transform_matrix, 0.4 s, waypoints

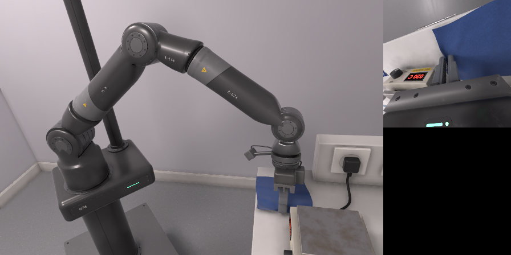R 586 406 866, 16 -18 -97, -65 72 -24, 7. Camera 931 5 1423, -77 38 -50, 50 86 -12
matrix: -0.746 -0.646 0.164 0.586 -0.666 0.724 -0.179 0.406 -0.004 -0.243 -0.970 0.866; gripper: 0.007

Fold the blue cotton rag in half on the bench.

matrix: -0.741 -0.671 0.034 0.588 -0.672 0.740 -0.031 0.404 -0.004 -0.046 -0.999 0.862; gripper: 0.009
